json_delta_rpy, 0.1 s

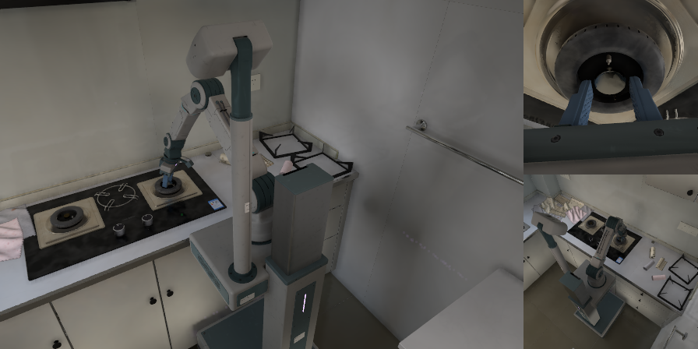R 614 128 43, 19 19 -96, -70 72 0, 42. Base. Camera -724 539 996, 68 -47 -56, -56 -83 2

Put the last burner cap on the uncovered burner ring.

{"arm": {"position": {"x": 1.2, "y": -2.5, "z": 9.9}}}
